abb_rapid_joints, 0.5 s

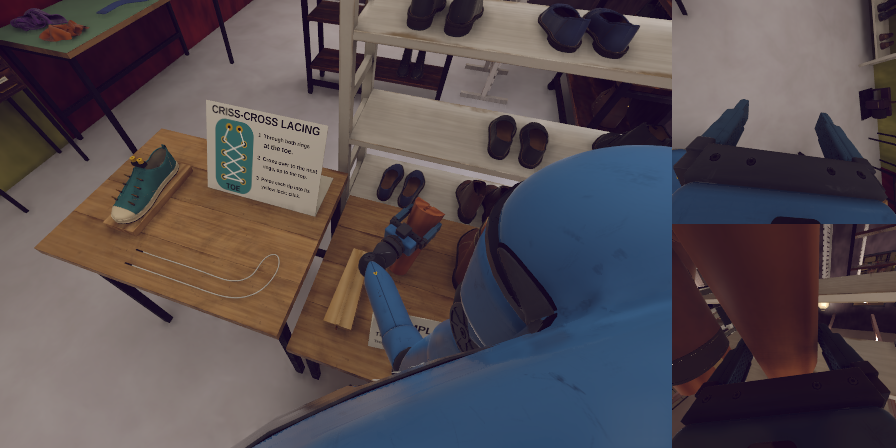R joints 21 -3 76 -103 -60 109, 419 -545 224, 20 -98 5, 98 20 -3, 90. L joints 74 -3 120 0 -82 -142, 200 646 268, 15 56 -82, 90 27 35, 94. Torso joints 738. Base. Head -32 54. Camera 92 -38 954, 50 -30 -81, -52 -85 0
T_ROB_R: MoveAbsJ [20.7,-2.7,76.4,-103.3,-60.0,108.8], vmax, fine, tool0;
T_ROB_R: g_MoveTo 90.0;
T_ROB_L: MoveAbsJ [74.4,-2.8,120.1,-0.2,-82.2,-142.3], vmax, fine, tool0;
T_ROB_L: g_MoveTo 94.0;
Set_torso [738.2];
Set_base [0.0,0.0,0.0];
Set_head [-31.6,54.4];

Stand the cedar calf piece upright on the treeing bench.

T_ROB_R: MoveAbsJ [11.1,2.5,59.6,-112.2,-85.8,120.7], vmax, fine, tool0;
T_ROB_R: g_MoveTo 80.4;
T_ROB_L: MoveAbsJ [74.2,-2.9,120.3,-0.4,-82.2,-142.2], vmax, fine, tool0;
Set_base [-0.1,0.1,0.0];
